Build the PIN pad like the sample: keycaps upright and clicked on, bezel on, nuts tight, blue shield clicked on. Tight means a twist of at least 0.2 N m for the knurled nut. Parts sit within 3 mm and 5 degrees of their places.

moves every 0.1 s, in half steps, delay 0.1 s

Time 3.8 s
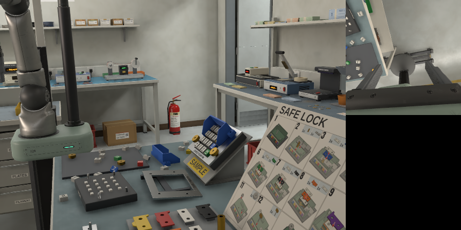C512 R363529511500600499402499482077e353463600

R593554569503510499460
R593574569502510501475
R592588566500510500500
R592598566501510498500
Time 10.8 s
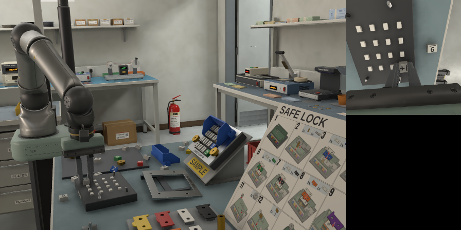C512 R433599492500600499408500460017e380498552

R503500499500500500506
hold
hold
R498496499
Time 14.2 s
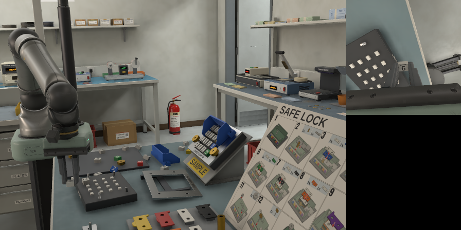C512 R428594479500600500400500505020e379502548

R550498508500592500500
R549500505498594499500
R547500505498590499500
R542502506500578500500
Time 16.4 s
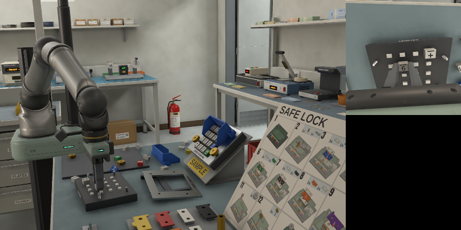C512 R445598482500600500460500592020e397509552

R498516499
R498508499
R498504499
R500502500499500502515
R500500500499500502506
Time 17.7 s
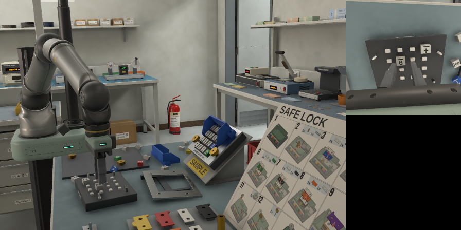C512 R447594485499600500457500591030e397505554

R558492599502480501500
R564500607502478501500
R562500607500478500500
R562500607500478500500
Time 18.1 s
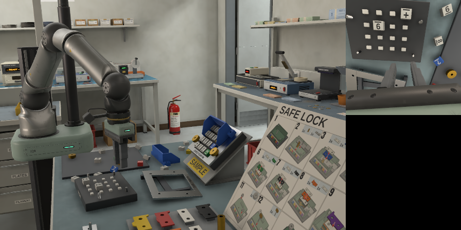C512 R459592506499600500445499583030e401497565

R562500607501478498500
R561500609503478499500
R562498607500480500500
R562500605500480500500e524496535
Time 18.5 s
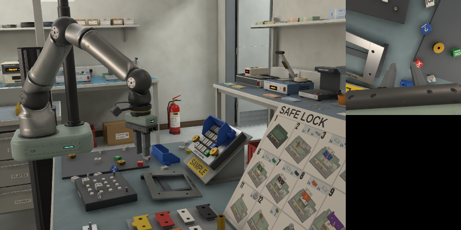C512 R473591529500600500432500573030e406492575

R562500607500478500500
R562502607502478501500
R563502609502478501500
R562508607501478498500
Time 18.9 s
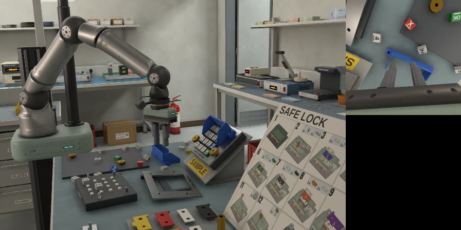C512 R487591553499600500421500561030e413492584

R559516602501480498500
R551530588500482500500
R540542570500486500500
R526538542501492498500
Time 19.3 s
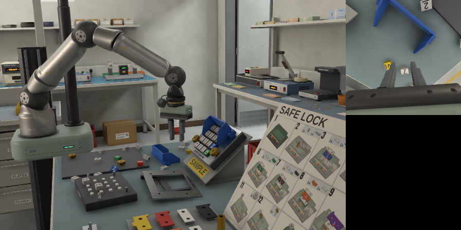C512 R500595575499600500412500548030e421496592

R511528518501496498500
R503514503
hold
R500500500
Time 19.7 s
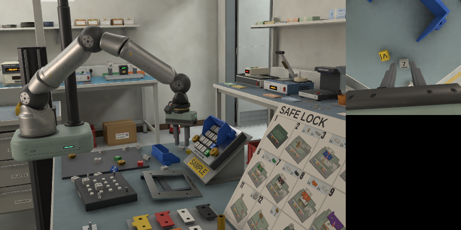C512 R504602581500600500410500544030e425500593

hold
hold
R498506499
R496514501
R496514501
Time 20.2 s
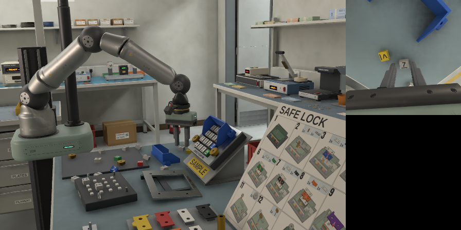C512 R503603581500600500410500544030e425500593

R498508499
hold
R500502500500500500479
hold
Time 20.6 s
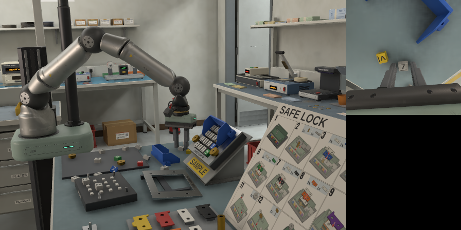C512 R503604581500600500410500544030e425501593

hold
hold
R498498499
R497484495500496500500
R493468489500490500500
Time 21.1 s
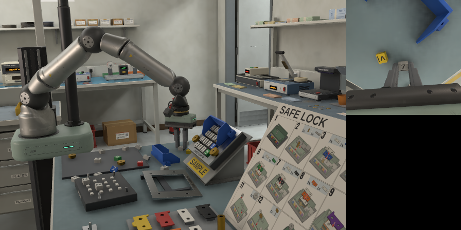C512 R503604580500600500410500544020e425501593

R477452467500474500500
R458446442499454502500
R441458416500436500500
R429478401500422500500e436476433
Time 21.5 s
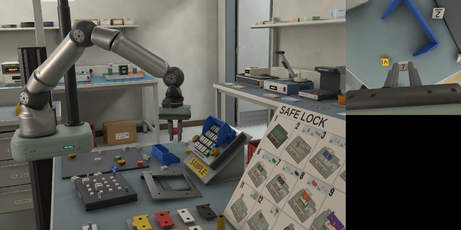C512 R496594571500600500402500518020e419495589

R423490395499416502500
R423496395501414503500
R425500395502414501500
R424502393500414500500
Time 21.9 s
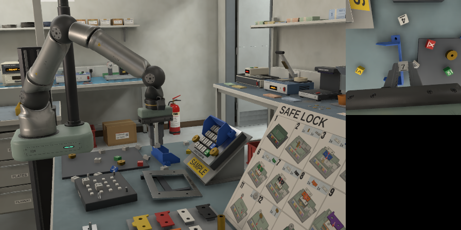C512 R479592548500600500410500456020e405491575

R423500395500414500500
R425500395499414502500
R424502393499414502500
R424502393500414500500e433524440
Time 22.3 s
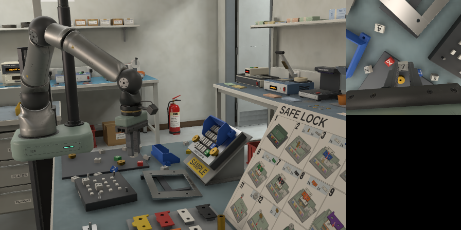C512 R462592525500600500456500410020e391492562

R423500395500416500500e433528442
R426500398500418500500
R438506412500428500500
R450514429498442499500
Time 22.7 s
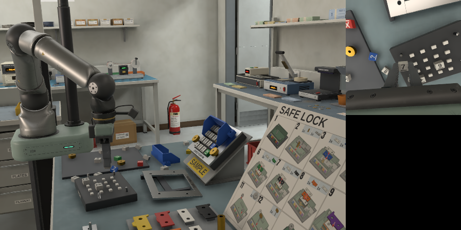C512 R445592502500600501518501402020e377498550

R471514459498466499500
R487512483500486500500
R497506495500494500500
R499502497
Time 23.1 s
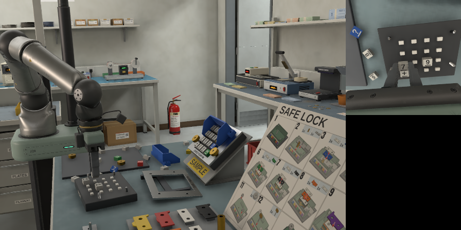C512 R439595495500600500539500408020e372503545

hold
hold
R500506500
R499514502
R499516502
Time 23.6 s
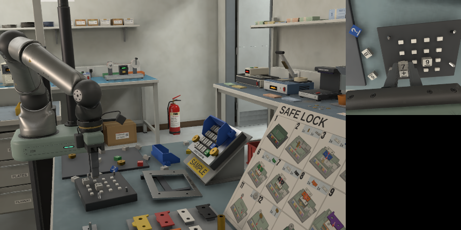C512 R439595494500600500540500408020e372503544

R500514500
R500514500
R500514500
R500518500
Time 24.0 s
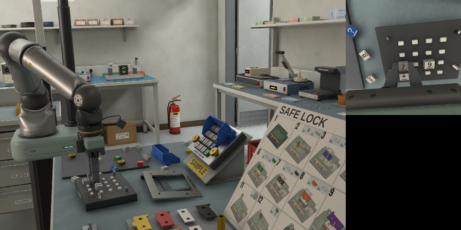C512 R439598494500600500540500408020e372505544

R500524500500500500500
hold
hold
R500514500
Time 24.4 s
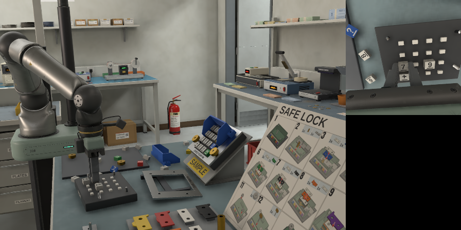C512 R439598494500600499540499408020e372505544

R500508500
R500504500
R500500500500500500514
R500500500500500500506
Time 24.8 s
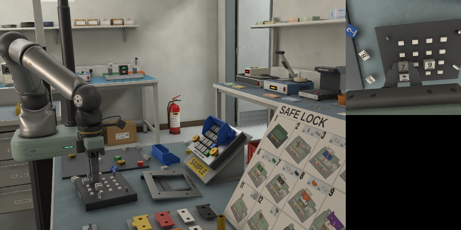C512 R439598494500600500540500408020e372504544

hold
hold
R502498501
R501488504500498500500
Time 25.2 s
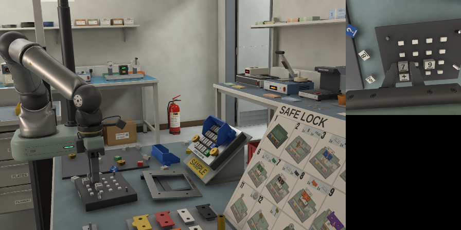C512 R439598494500600500540500408026e372504544

R499476510501494498500
R496470526503484499504
R492470544505474497500
R491486566506462496497
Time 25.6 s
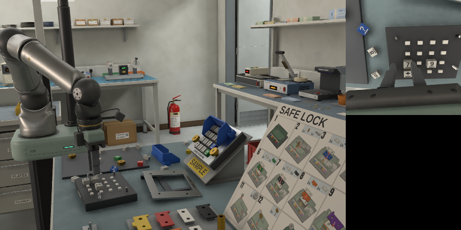C512 R439593499501600501548500412030e370501546

R490508577504454493500e460480508
R491528571504458493500
R492540556504468495500
R497536535503480497500
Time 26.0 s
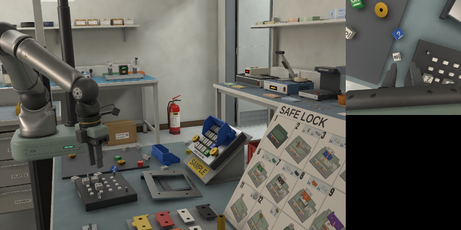C512 R437596514505600505572500431027e362497548

R499528515503492499500
R500516506
hold
R500500500500500500500
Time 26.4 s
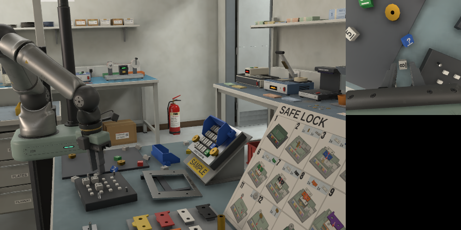C512 R436601518505600507577500436027e362498547

hold
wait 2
R498508499
R498516499500498500500
R500514500
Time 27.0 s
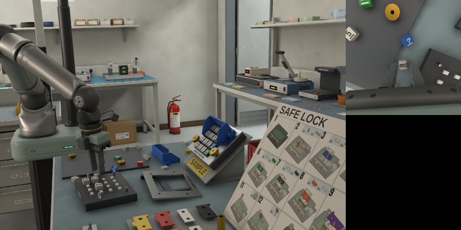C512 R436602517505600507577500436027e362498546

R500508500
R500504500
R500502500500500500481
hold
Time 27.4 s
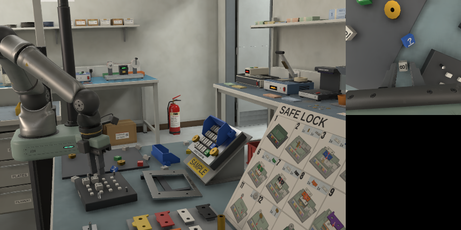C512 R436604517505600507577500436027e362499546

hold
hold
R500498500
R499484497500504500500
R500468494500510500500
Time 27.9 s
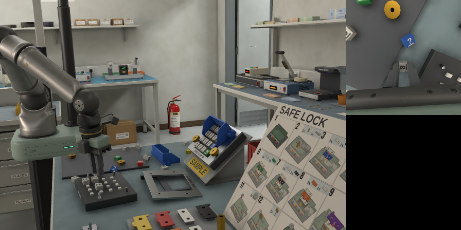C512 R436604518505600507577500436017e362499546

R503456484499530502500
R505450472499554504500
R508462463499576504500
R511480455499590504500
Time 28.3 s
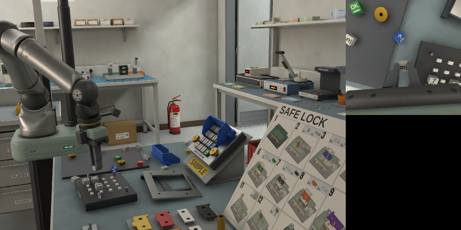C512 R437595514505600505560501420017e363495550

R512494451499596504500
R512498451497598503500e534504505
R512500451496598501500
R510502451496598499500
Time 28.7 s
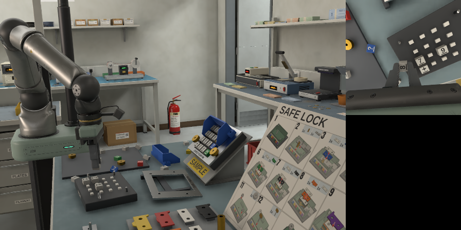C512 R439592504504600500492500400017e371494552

R509500453497598497500
R509500453497594497500
R509504459497582497500
R508508469497564497500
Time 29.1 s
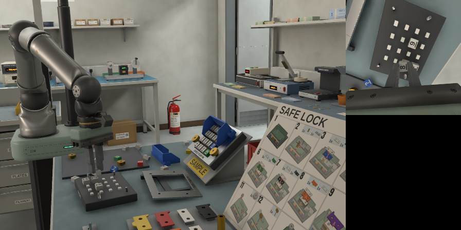C512 R441592493504600495427499432017e379496552

R504508480499538497500
R503508490499518497500
R501506498
hold
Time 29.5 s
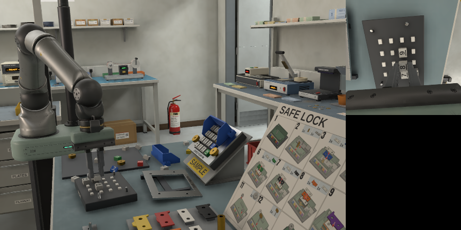C512 R442594488504600492408500460017e383498552

hold
hold
R498508499498500499500
R498514499494500498500
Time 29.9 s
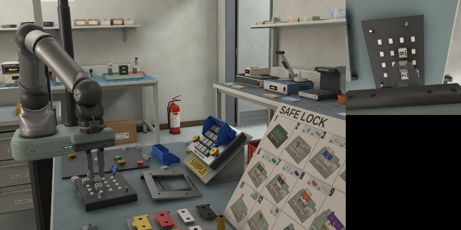C512 R442595488504600492408500460017e383498552

R500516500
R500514500
R498514499
R501514498
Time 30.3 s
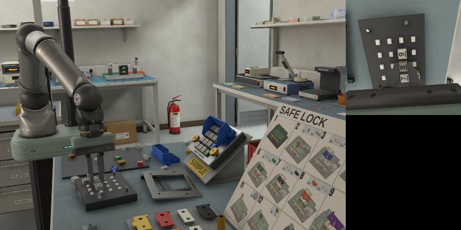C512 R442598488504599490408500460017e383498552

R501518498
R501522498
R501522498
R501522498
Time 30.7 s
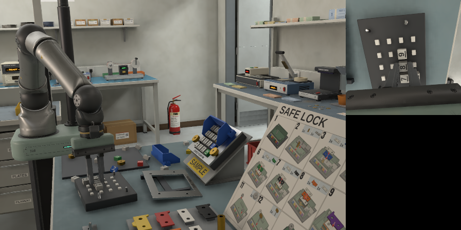C512 R442598488505599489408500460017e384499552

hold
R501522498
hold
R501514498
R501508498
R500504500
R500500500500500500515
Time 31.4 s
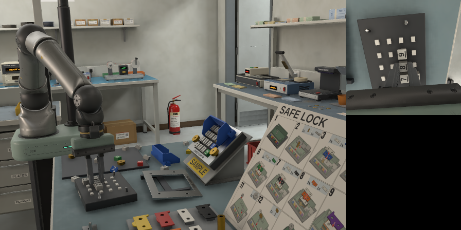C512 R442598488504599489408500460017e384499552

R501500498500500500506
hold
R500500500
R499498502
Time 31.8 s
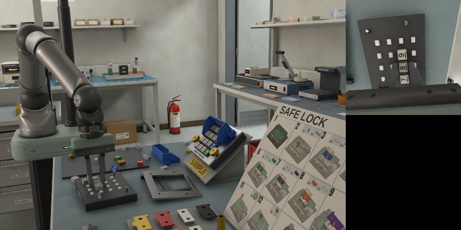C512 R442598488505599489408500460023e384499552

R500490506
R502482513501502503507
R508478539500508506500
R516480566499512508500
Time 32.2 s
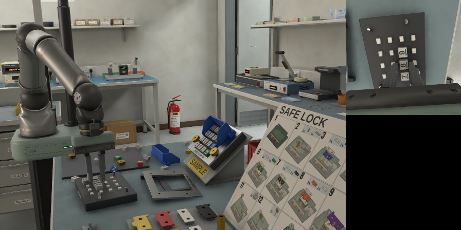C512 R442596489504599489408499461023e384497553

R521486595498518512500e527464551
R525496611497522516500e536468558
R528500619496524518500
R528500619496524518500
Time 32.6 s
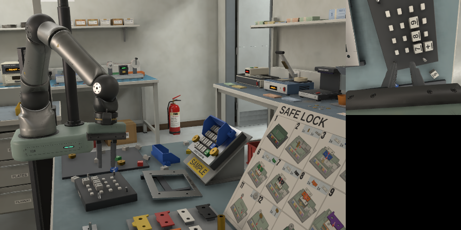C512 R447593508494599488404491473030e390489564

R526500618496524518500
R528500619494524517500
R528500619492522516500
R526500618492522516500
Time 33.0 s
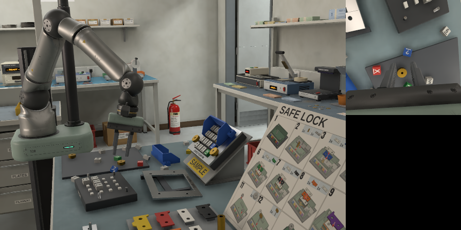C512 R453593535478597487403477492030e400486578

R528500619492524516500
R528502619491524516500
R528504619491522516500
R528508614491520516500
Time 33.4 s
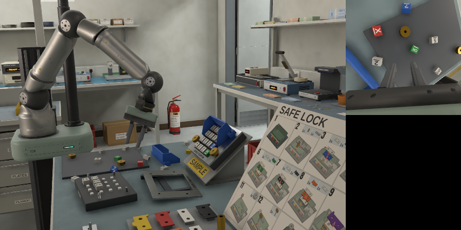C512 R460593561464592486407465511030e410487590

R521520597491518514500e544528533
R513532576492514510500
R500532544496508505500
R494524517499504502500
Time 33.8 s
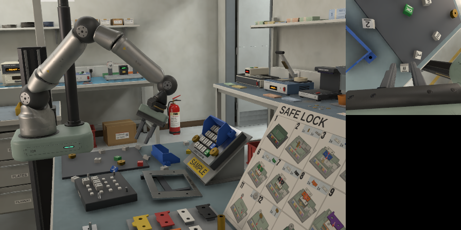C512 R464597583453587485413458526030e420492599

R493512502
R498504499500500500500
hold
hold
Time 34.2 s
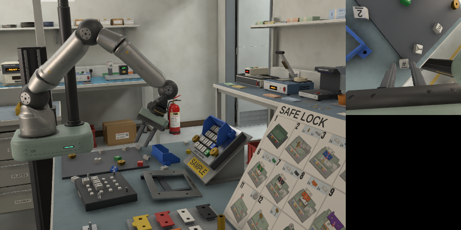C512 R463601585452586485414457528030e421494599

R496506499
R490510499
R492510498
R496506499
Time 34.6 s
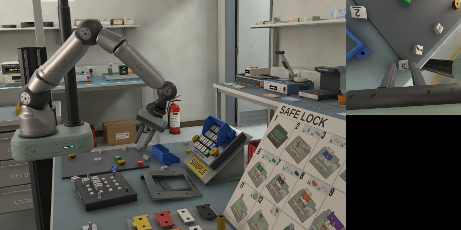C512 R462602585452586485414457527030e421494599

R498504499
R498502499500500500479
hold
hold
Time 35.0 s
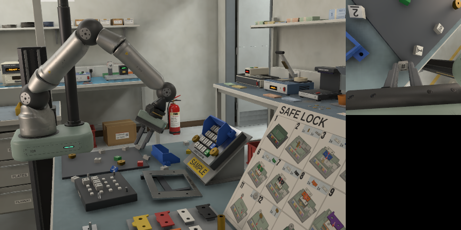C512 R462603585452586485414457527020e421494599

hold
R503498499
R507486498502498501500
R511470491504492499500
R502458463513478498500
R488456429522464497500
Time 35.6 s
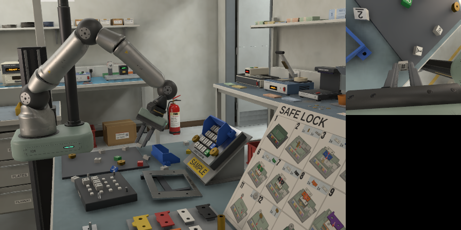C512 R463600584452587485413457524020e420493599

R477470398531448495500
R474486382534436492500
R472496373534430492500
R471498370532426492500
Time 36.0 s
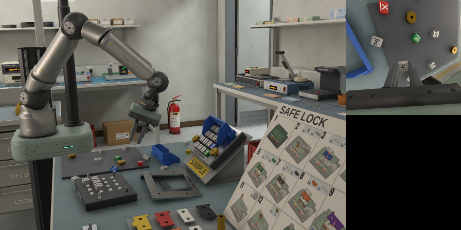C512 R459593563461591488410460481020e409487587

R472500369530426491500
R471500370528426490500e444516421
R473500371525424489500
R471500370521424488500
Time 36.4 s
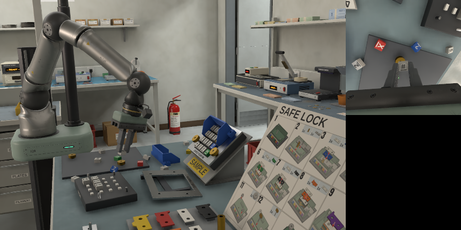C512 R452593534474596492435476428020e397489571

R471502370519422487500
R471502370517422487500
R471500370515422486500
R474500376511424485500
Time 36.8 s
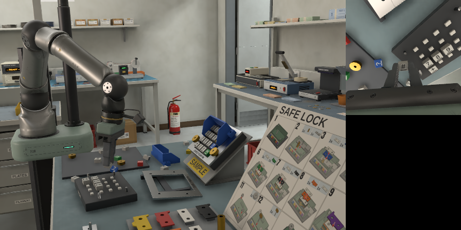C512 R445593506487599496485494401020e385497555

R477506391509434486500
R482508414504448489500
R489510450501468492500
R494508479501486496500
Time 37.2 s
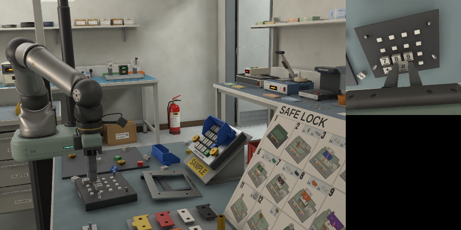C512 R440594482498600500534500406020e378510542

hold
hold
hold
hold
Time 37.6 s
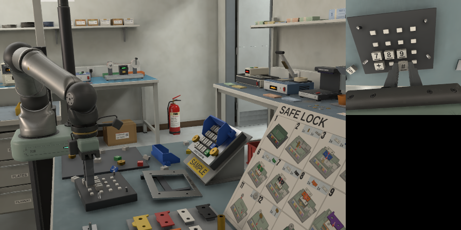C512 R439595479500600500539500408020e377513541

R500508500500498500500
R499514502
R499516502501500498500
R500514500
